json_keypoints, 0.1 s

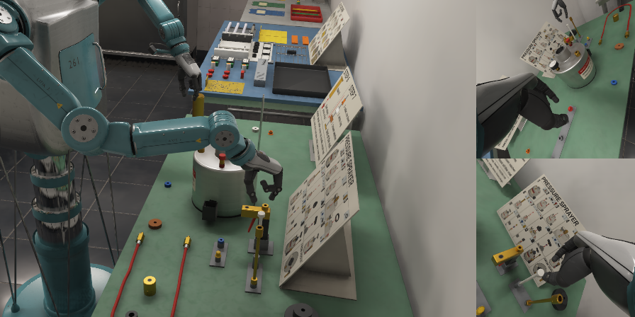R 652 -179 227, 4 2 -100, 91 42 5, 16, tips 15 25 125, 15 69 126, 6 43 74. L 330 345 249, 0 0 -100, -87 50 0, 18, tips 15 -24 124, 15 -70 125, 6 -44 74. Base. Camera 723 -1173 868, -12 87 -48, 98 17 6
{"right": {"points": [647.3, -181.8, 347.0, 635.6, -186.8, 226.3, 668.7, -171.6, 227.9], "thumb": [15.0, 24.6, 124.7], "index": [15.4, 68.8, 125.6], "middle": [6.3, 43.3, 74.0]}, "left": {"points": [329.2, 345.5, 368.7, 313.0, 355.0, 248.6, 346.3, 335.9, 248.8], "thumb": [15.5, -23.7, 124.2], "index": [15.2, -70.2, 125.1], "middle": [6.2, -43.9, 74.3]}, "base": [0.0, 0.0, 0.000]}

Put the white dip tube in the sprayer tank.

{"right": {"points": [647.4, -181.9, 319.8, 635.6, -186.9, 199.1, 668.9, -171.6, 200.7], "thumb": [15.6, 24.2, 124.3], "index": [15.2, 69.1, 125.7], "middle": [6.3, 43.3, 74.1]}, "left": {"points": [329.6, 345.6, 368.6, 313.3, 355.0, 248.6, 346.3, 336.0, 248.7], "thumb": [15.7, -24.4, 124.2], "index": [15.1, -70.2, 125.1], "middle": [6.1, -44.0, 74.4]}}
